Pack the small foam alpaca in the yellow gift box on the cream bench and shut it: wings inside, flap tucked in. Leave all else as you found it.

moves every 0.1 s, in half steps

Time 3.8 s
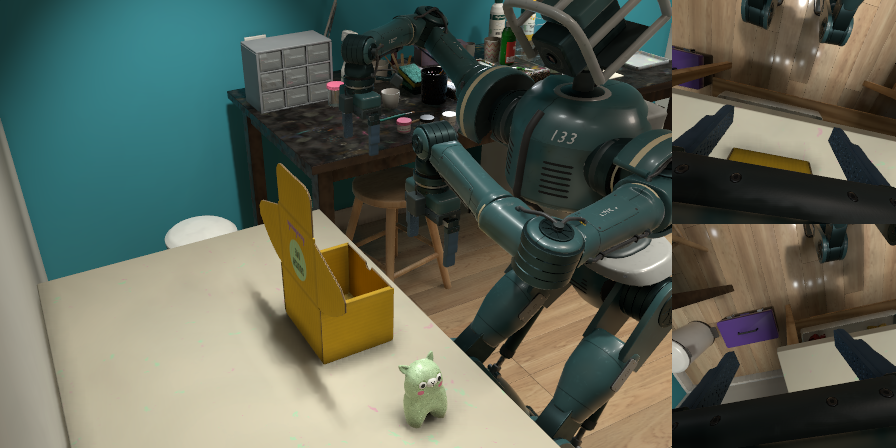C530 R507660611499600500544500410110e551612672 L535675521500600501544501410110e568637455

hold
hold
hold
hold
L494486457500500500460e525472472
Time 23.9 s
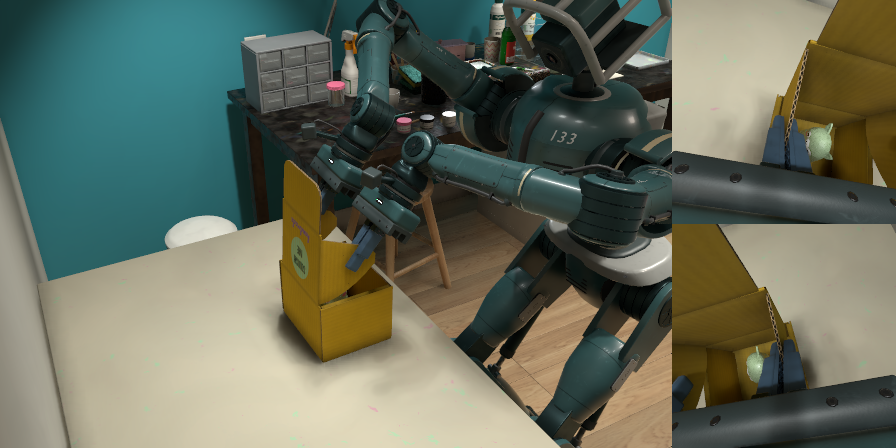C530 R481654513444579475460501592002e519589597 L497657482440573469453499588002e583615445

R518518509488500530500e503496508 L513518506486500529500
R516520508488498530500e494506504 L513520506486502529500
R514520507488496530500e488514501 L513520506486502529500
R513520506488494530500e480524499 L511520505484504528500
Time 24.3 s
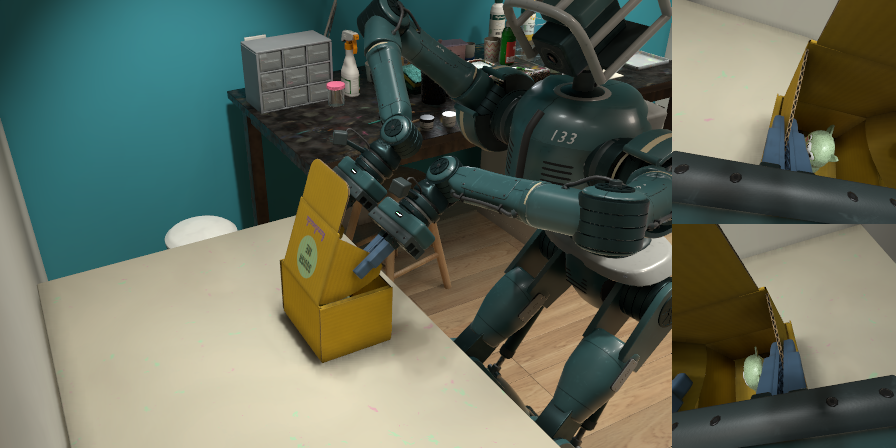C530 R484658515428561467459502591002e519589599 L500661483425554462453498588002e583618444

R510520507490494529500e479528492 L511522505485506526500
R508520506489496530500e485524481 L509522504484506528500
R507518504489496528500e488522474 L509520504487506527500
R506512501494498517500e494514481 L505514504492504516500
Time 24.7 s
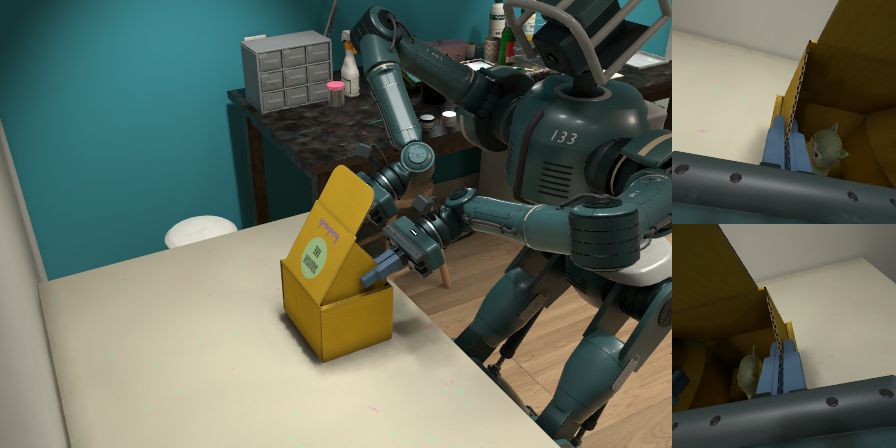C530 R486662516418541460456501590002e515595596 L502666483415533459456500590002e582623443

hold
R499500497
hold
R497500496500498500518
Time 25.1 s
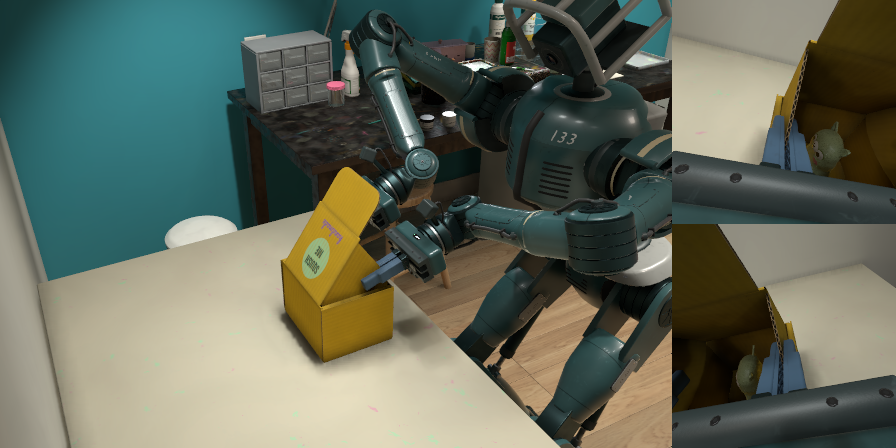C530 R487663516417539459456500590002e515595595 L502667483414531458456500590002e581625443

hold
R498500499502500501500
hold
R504496502
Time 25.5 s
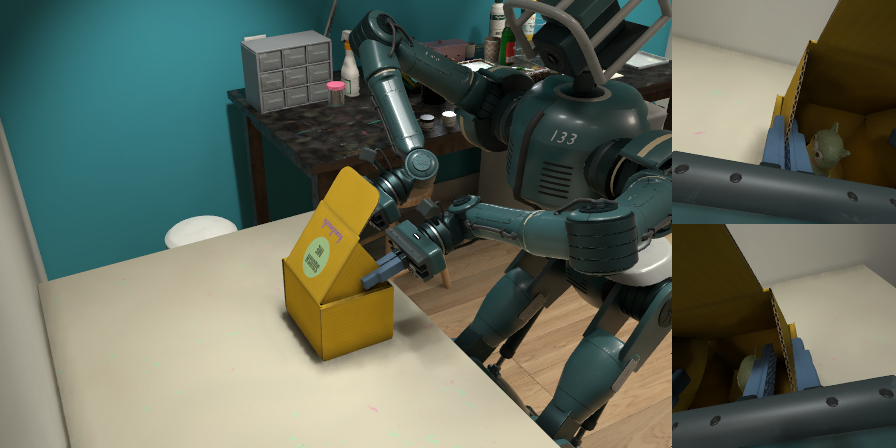C530 R487663516417539459456500590020e515596595 L502667484414531459457500590002e581624443

R530482517501494498500
R558466531503488495500e521464544
R567454535505484494500
R558450531508480493500
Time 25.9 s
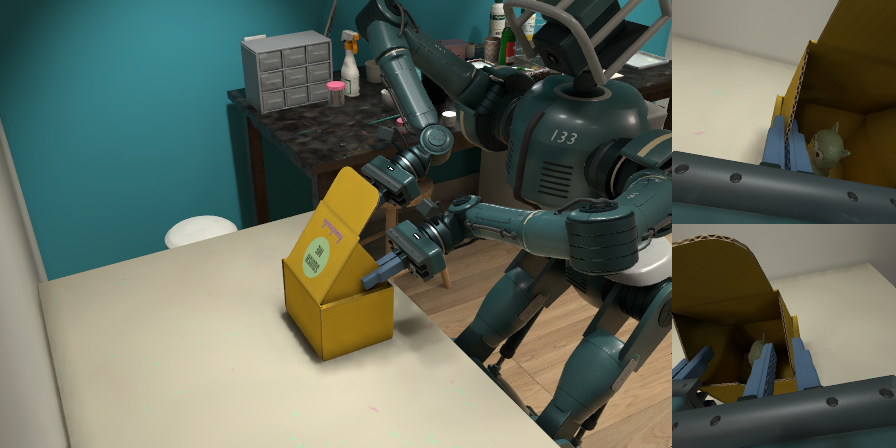C530 R499655522423542452447499585020e518589603 L502667483414531459457500590002e581624443

R536448522510474489500
R520442510511470487480
R512428495510468489500e521500588
R510416480510470489500e517504566
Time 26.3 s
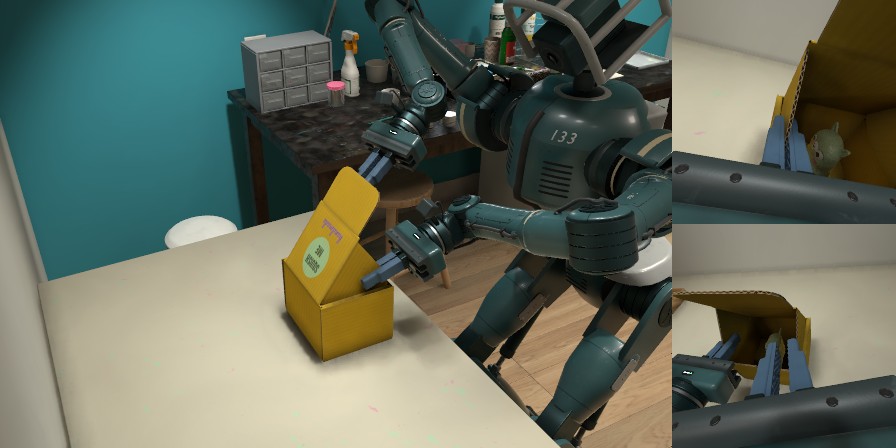C530 R503641523439552440429498571006e524586623 L502667483414531459457500590002e581624443

R509410469509472491500
R509408460508474493500
R497418447506478492500
R483436434506480492500
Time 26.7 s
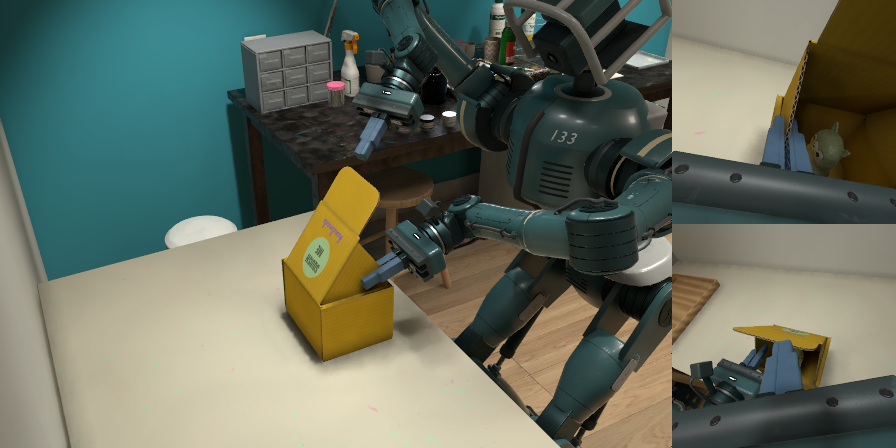C530 R503622513454558433418500557000e527584626 L502667483414531459457500590002e581624443

R465468422504484495500
R453496423503490499500
R466506452e487504454
R487504485
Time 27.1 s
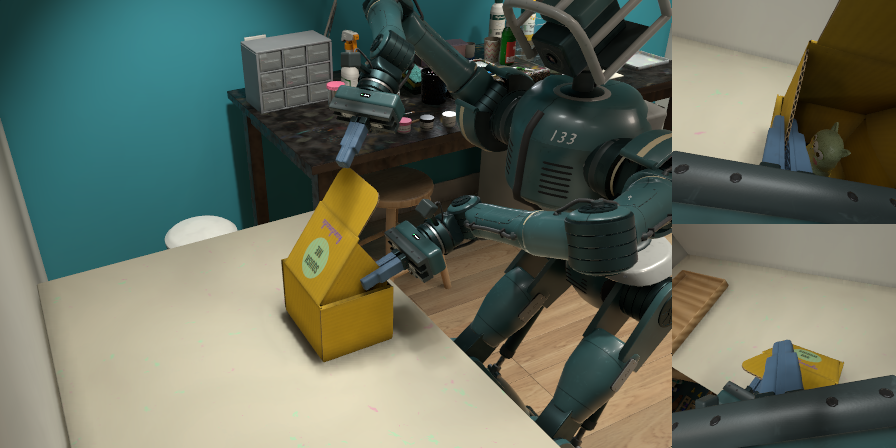C530 R496620500459560431414500551000e523585613 L502667483414531459457500590002e581624443

hold
R499502502
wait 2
R500502500
hold
R500502500
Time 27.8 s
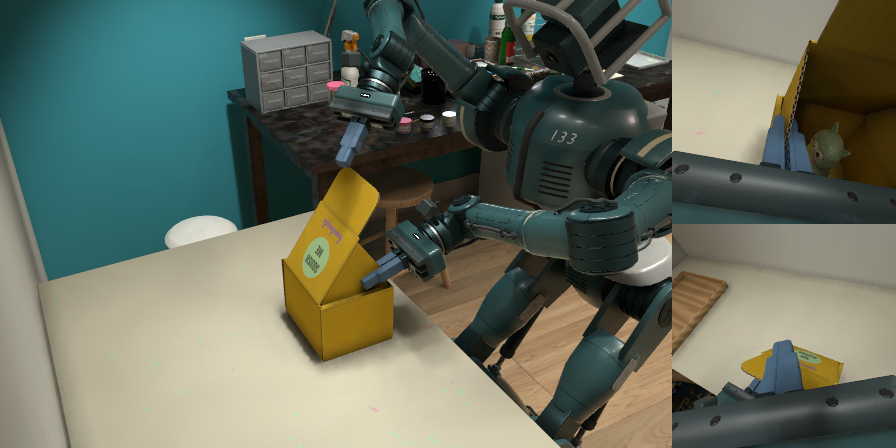C530 R496620501459560431414500552000e523585613 L502667483414531459457500590002e581624443

hold
hold
R505530507
R512558512
R518566513
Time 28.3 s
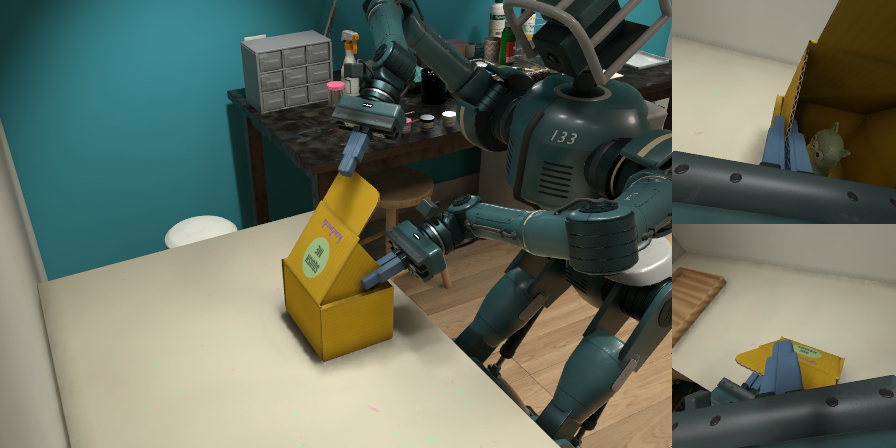C530 R497626502459560431414500552000e522585614 L502667483414531459457500590002e581624443

R524560514
R530554517
R531556518e499502502
R522564511e492508494
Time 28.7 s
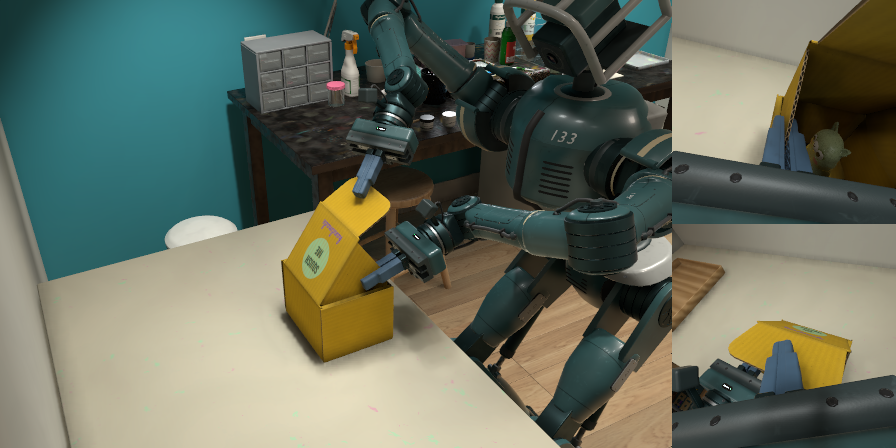C530 R503638505458559431414500552000e522587615 L502667483414531459457501590002e581624443

R509566504e482520487
R496562498501500498500e475526483
R486552493e478526482
R487534494e485516486
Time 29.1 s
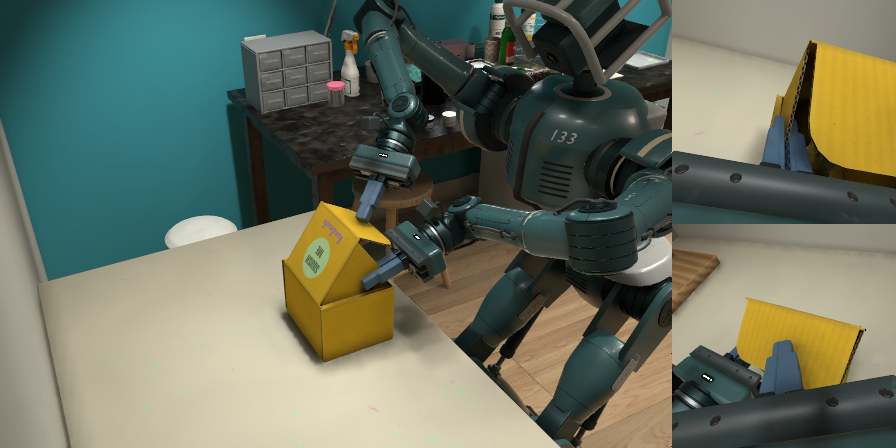C530 R503650505458559431414500552000e517591612 L502667483414530459457501590002e581625443

hold
R507490504
R514474507
R511476505
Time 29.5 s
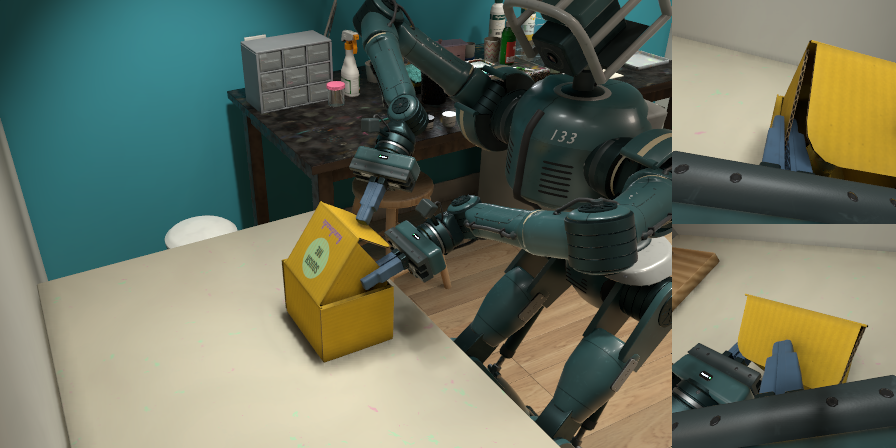C530 R504649506459560431414500552000e518590613 L502667483414531459457500590002e581624443

hold
hold
L500500500500502500522
hold
